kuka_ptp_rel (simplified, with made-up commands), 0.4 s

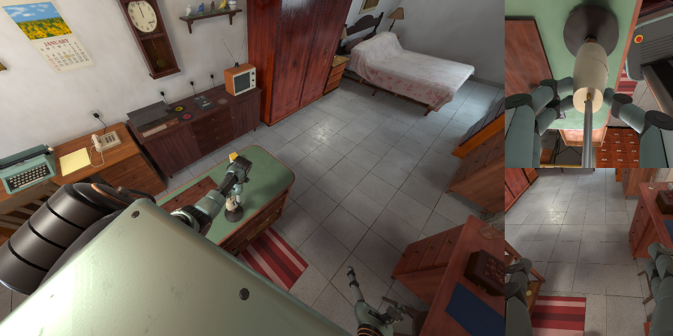R joints -52 0 126 -39 -18 135, 327 -299 279, 85 -18 -50, -23 -97 -3, 126, tips 0 -75 146, 12 74 147, -12 74 147. L joints 14 8 70 0 -103 65, 408 319 161, -33 14 -93, -37 -93 -1, 27, tips 0 23 145, 12 -23 147, -12 -21 146. Torso joints 865. Base. Head 30 52. Camera 114 10 941, 53 32 -78, 50 -87 -1

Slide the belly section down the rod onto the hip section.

R: PTP_REL {A1 -0.07, A2 0.02, A3 0.06, A4 -0.06, A5 0.02, A6 0.09}
L: PTP_REL {A1 -0.23, A2 0.16, A3 0.86, A4 0.29, A5 -0.34, A6 -0.02}
L: GRIP(14.1)
L: SET_thumb({thumb_x 0.0, thumb_y 27.4, thumb_z 14.0})
L: SET_index({index_x 0.0, index_y -24.3, index_z 10.7})
L: SET_middle({middle_x 0.0, middle_y -21.7, middle_z 9.5})
